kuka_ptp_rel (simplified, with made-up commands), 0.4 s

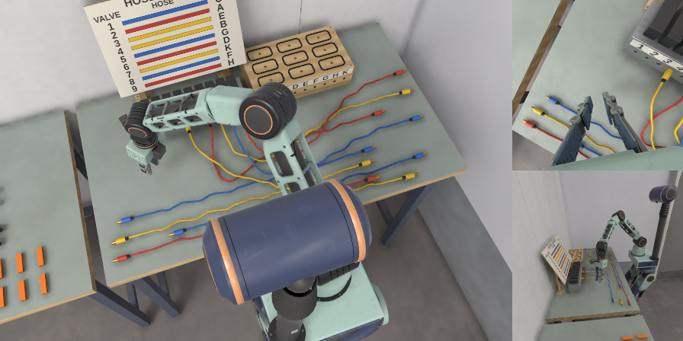R joints -7 40 42 93 -34 48 17, 495 348 122, 14 13 -98, 69 -72 0, 26. Torso joints 380. Base. Camera -208 216 1295, 44 -12 -89, -32 -95 -3

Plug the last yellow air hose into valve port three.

PTP_REL {A1 -4.38, A2 2.96, A3 6.70, A4 0.63, A5 -3.18, A6 0.71, A7 -11.61}
